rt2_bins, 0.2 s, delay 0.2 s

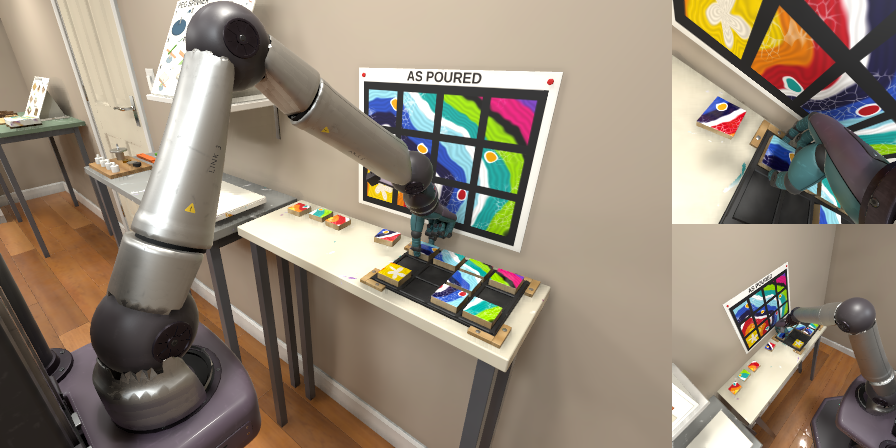R 621 -60 26, 0 0 -100, 100 2 0, 30, tips 16 16 124, 15 77 126, 7 45 63, -10 42 56, -22 42 51. Base. Camera -20 -402 437, 64 62 -45, 69 -73 -2

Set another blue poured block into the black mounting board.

0 128 128 128 128 128 128 151 128 125 128 129 131 128 128 127 132 128 128 131 128 127 130 128 128 128
